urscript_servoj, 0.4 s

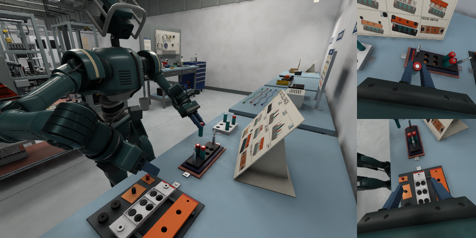R joints 47 66 -34 79 -70 92 -74, 476 -381 159, 10 64 -76, 99 -16 0, 72. L joints 34 16 -52 119 5 -93 -132, 483 34 105, 72 -12 -69, -17 -99 0, 20. Torso joints 424. Base. Camera 714 -645 428, -42 82 -38, 89 46 1
servoj([0.8163, 1.1546, -0.5859, 1.3776, -1.2191, 1.6024, -1.2834]) # right
rq_move(88) # right
servoj([0.6015, 0.2862, -0.9075, 2.0759, 0.0816, -1.6246, -2.3080]) # left
rq_move(209) # left
set_torso([0.424])
set_base([0.000, 0.000, 0.0000])

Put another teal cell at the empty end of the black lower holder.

servoj([0.8158, 1.1549, -0.5856, 1.3777, -1.2183, 1.6023, -1.2836]) # right
servoj([0.6936, 0.1417, -0.9529, 1.8645, 0.0605, -1.5803, -2.2936]) # left
rq_move(230) # left
set_base([0.000, 0.000, -0.0001])
